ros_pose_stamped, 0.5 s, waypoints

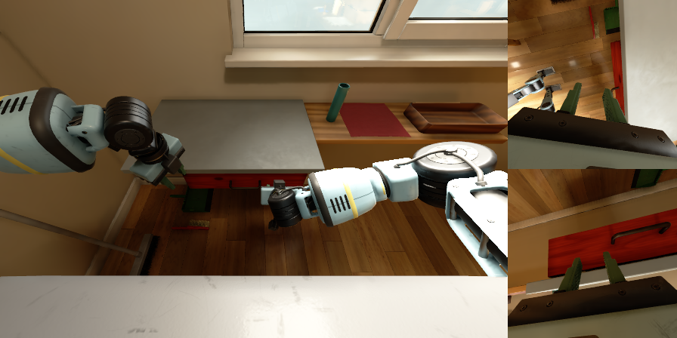R 514 -77 112, 71 -1 -70, 0 100 0, 40. L 459 218 253, 14 0 -99, 90 -42 13, 40. Base. Head 0 52. Camera 177 0 653, 62 0 -79, 0 -100 0
right_pose: {position: {x: 0.5137, y: -0.0774, z: 0.1118}, orientation: {x: 0.002, y: 0.923, z: -0.002, w: 0.385}}
right_gripper: {position: 0.0400}
left_pose: {position: {x: 0.4585, y: 0.2176, z: 0.2526}, orientation: {x: 0.839, y: 0.539, z: 0.057, w: 0.039}}
left_gripper: {position: 0.0401}
base: {forward: 0.0000, left: 0.0000, turn_left: 0.000}
head: {pan: 0.001, tilt: 0.907}

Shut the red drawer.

right_pose: {position: {x: 0.4715, y: -0.1034, z: 0.1737}, orientation: {x: 0.001, y: 0.960, z: -0.002, w: 0.278}}
left_pose: {position: {x: 0.4587, y: 0.2176, z: 0.2530}, orientation: {x: 0.839, y: 0.539, z: 0.057, w: 0.039}}
head: {pan: 0.002, tilt: 0.908}
